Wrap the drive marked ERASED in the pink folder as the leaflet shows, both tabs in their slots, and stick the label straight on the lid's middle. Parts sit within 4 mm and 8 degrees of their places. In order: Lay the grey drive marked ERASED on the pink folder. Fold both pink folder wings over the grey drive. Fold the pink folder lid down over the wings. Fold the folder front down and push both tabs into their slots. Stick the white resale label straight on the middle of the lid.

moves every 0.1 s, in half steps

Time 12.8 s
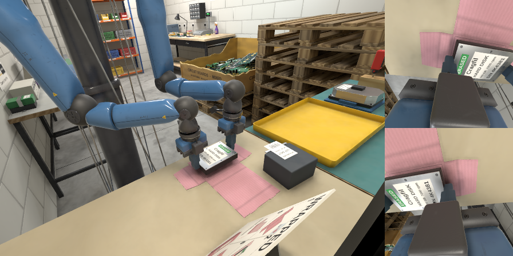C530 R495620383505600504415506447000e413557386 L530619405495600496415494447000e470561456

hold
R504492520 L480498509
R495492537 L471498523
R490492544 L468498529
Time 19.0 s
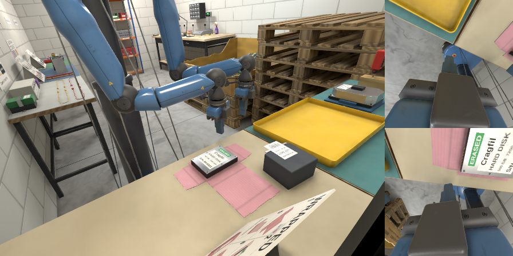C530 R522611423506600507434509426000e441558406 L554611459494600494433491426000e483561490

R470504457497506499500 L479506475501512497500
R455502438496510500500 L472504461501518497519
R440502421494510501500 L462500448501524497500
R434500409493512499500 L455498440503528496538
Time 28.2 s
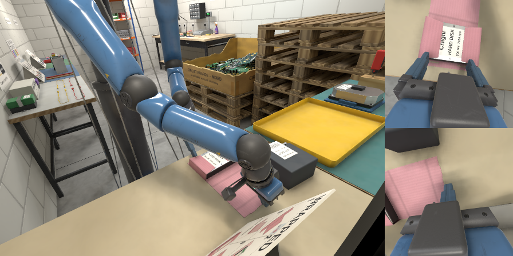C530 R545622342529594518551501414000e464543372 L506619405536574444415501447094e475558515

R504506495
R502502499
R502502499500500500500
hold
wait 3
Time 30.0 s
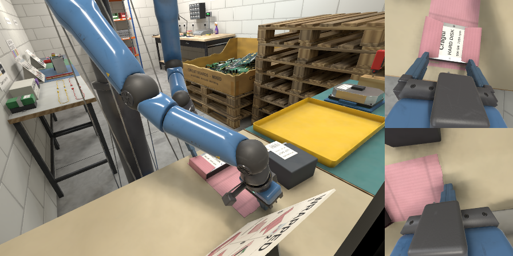C530 R545626343529594518553500415000e464543372 L506619405536574444415501447094e475558515

R497500506
R498496505
R497488504
R497474506
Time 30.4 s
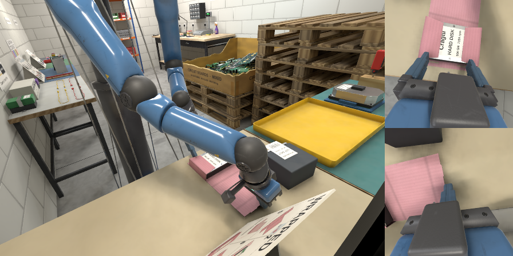C530 R544624343530594517553499415000e463544373 L506619405536574444415501447094e475558515

R495460507
R492448514504498503500
R488438520507498505500
R481434531512500509500
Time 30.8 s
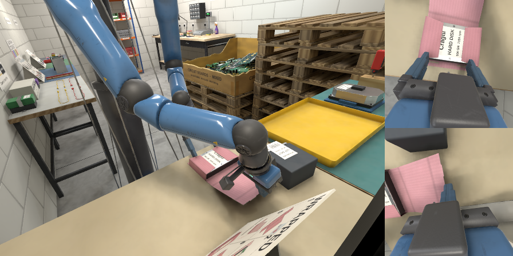C530 R543612345528594519553501415000e460547376 L506619405536574444415501447094e475558515

R477434540518500513500
R470440549525500516500
R465450553529500519515
R468472550531500519500
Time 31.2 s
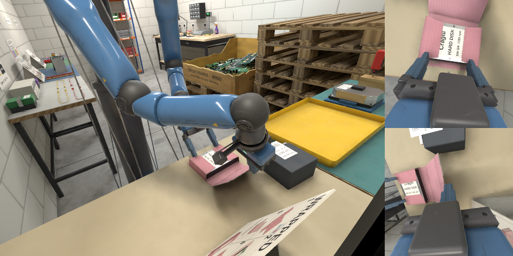C530 R537599354519592533552519417000e458548377 L506619405536574444415501447094e475558515

R475492537533500518534
R478506526532500517500
R480516518530500513540
R487538505520502507533
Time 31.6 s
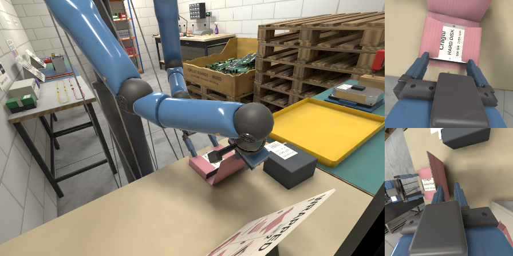C530 R532599361509584554548544424034e461545373 L506619405536574444415501447094e475558515

R493556495507502501525
R491562496501502497500
R490556499499502494500
R489544501497502495500
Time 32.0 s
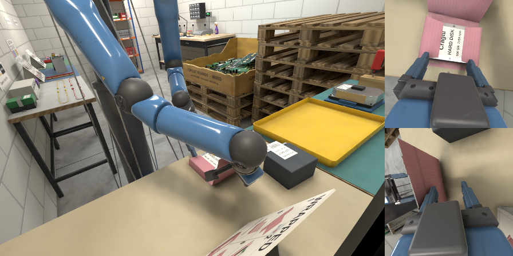C530 R530611360511582557547546425059e460545372 L506619405536574444415501447094e475558515

R489530506497502495506
R490510510494502494500
R487494518493500495515
R481486529
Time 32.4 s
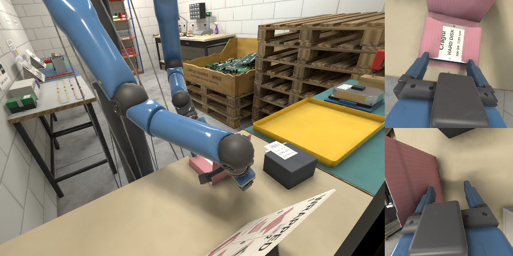C530 R527614363515583554548541423079e454550376 L506619405536574444415501447094e475558515

R477488538500500500511
R473496542500500500500
R472502545
R469508551503500501500
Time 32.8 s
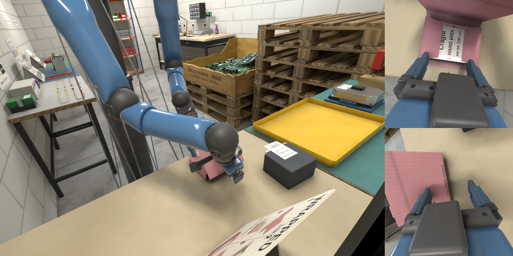C530 R521612372515584553549540422090e446555384 L506619405536574444415501447094e475558515

R466512555505500504500
R468512550507500505500
R473508542509500504500
R480506534507500505500
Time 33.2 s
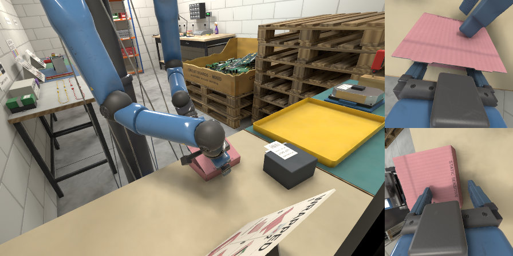C530 R514614383513582556547545424090e438558390 L506619405536574444415501447094e475558515

R485502527507498505500
R491500516506498503500
R495500507504500503500
hold
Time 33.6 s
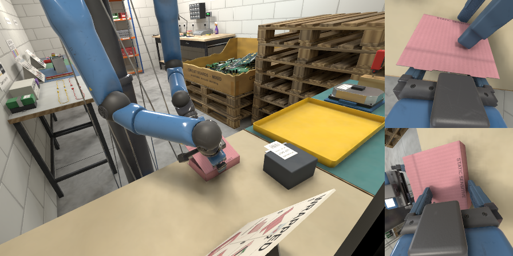C530 R512614387510580560546549426090e437558391 L506619405536574444415501447094e475558515

hold
hold
L496508509502498504500
R502502499496498497500 L487504518503498505476
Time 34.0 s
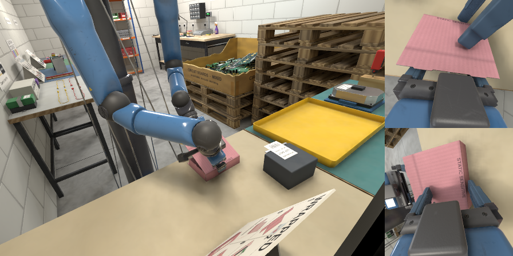C530 R512614387510580560546549426090e437558391 L506619405536575444415501447094e475558515

R501506502489498492500 L476500531504500511500
R497508504482500487500 L467494543508500518460
R495510507475502484500 L468490550511500524460
R495512507472500483500 L476486548513502527460
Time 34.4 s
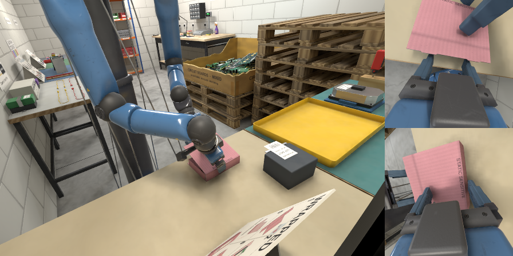C530 R511616388517585549550536421090e430560396 L500619414527582449416494446064e474556522

R497510504475500484500 L489482534513502532460
R498508501478500485500 L497478515512504534460
R501506497482500487500 L501484497509506534465
R503502496486500492500 L501492486506506531500
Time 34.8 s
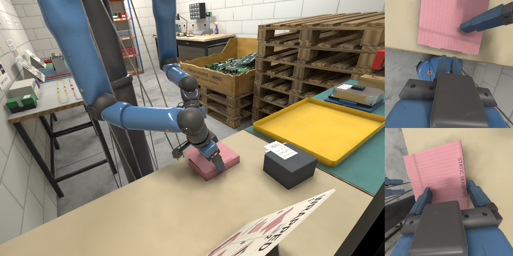C530 R511618388526590534553516417090e422561400 L498615418504590456418478448007e468556519

R502500499493500495500 L507498480507504526500
R500500500 L512504477508504518500
L513510482506504511500
L509518491
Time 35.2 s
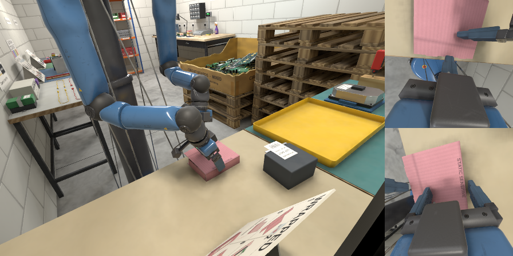C530 R511618388528591531553512416090e421561401 L500615414489591460420469449000e469559508

L503522496
L501522497
L503520496
L505520493
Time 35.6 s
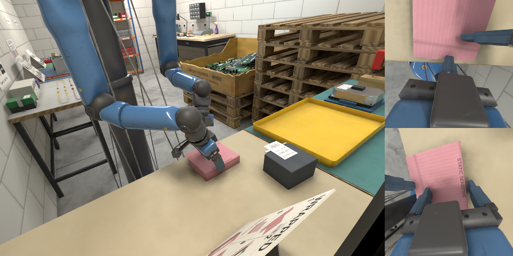C530 R511618388528591531553512416090e421561401 L501620413489591461420469449000e470559507

L508516489
L508514486
L509512484
L513510482
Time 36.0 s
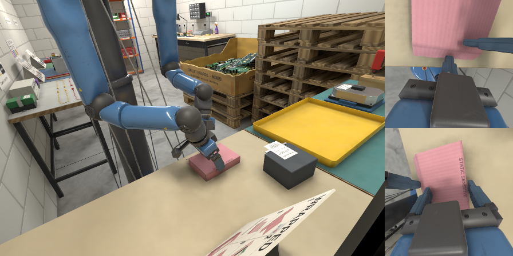C530 R511618388528591531553512416090e421561401 L502623411489591461420469449000e471560504

R500500500 L513506482
R497500504 L511504483
R497502506 L510504485
L510502485
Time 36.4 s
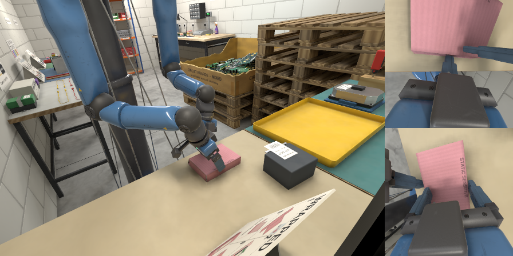C530 R511618388529591530553511416091e420561401 L504624409489592461420469449000e473560501

R497504506 L508502489
R498506505
R498514505
R496522505 L505498493
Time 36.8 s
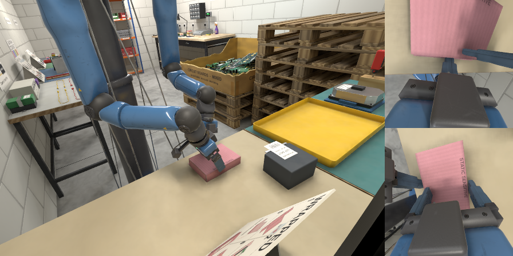C530 R511618388529591530553510416091e420561401 L504625408489592461420469449000e473560500

R496524505
R496528505
hold
hold
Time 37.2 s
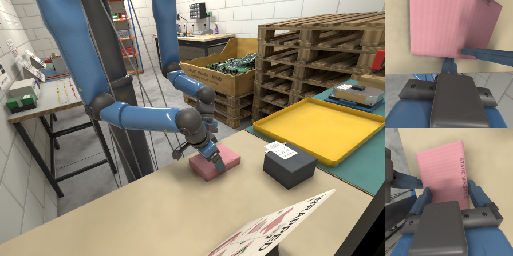C530 R511619388529590532553513416091e421561400 L504625408489592461420469449000e473560500

hold
hold
R497512504496500500503 L499496503
R496498502 L493490513
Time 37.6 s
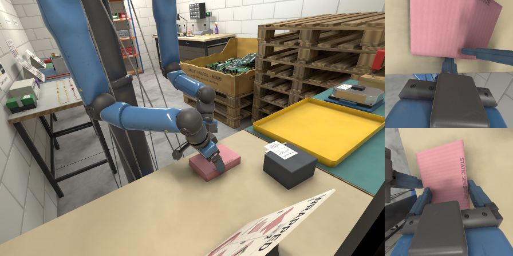C530 R511619388528590532553513417091e422561400 L504624408489591461420469449000e473560501

R498480501 L488480520
R499466498 L487470518
R501464497 L490470515
R501472497 L493474508
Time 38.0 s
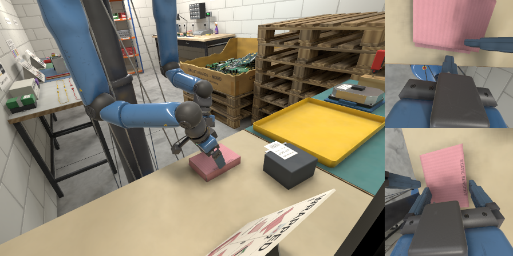C530 R511613388528591531553512416094e421561401 L502619412490591460420469449000e471560506

R503484496 L497486504
hold
hold
hold
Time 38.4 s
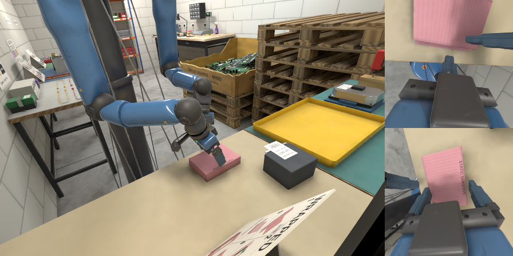C530 R511611388528591531553512416094e421561401 L502617412489591461420469449000e470559506

hold
hold
hold
R499500503
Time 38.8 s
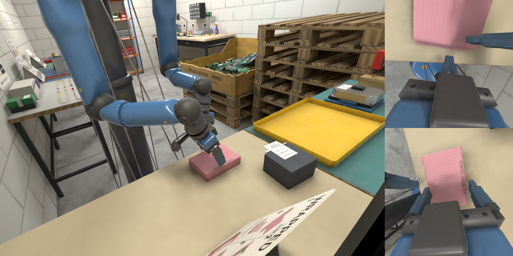C530 R511611388528591531553512416094e421561401 L501617413489591461420469449000e470559506

L500500500
hold
hold
B502503504
B508510514
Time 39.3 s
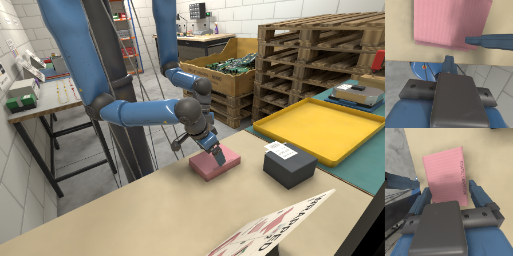C530 R512611388528591531554512416094e421561401 L502617413490591461420469449000e470559507

B517520527
B525530539
R511502503 B530537548
B532540552
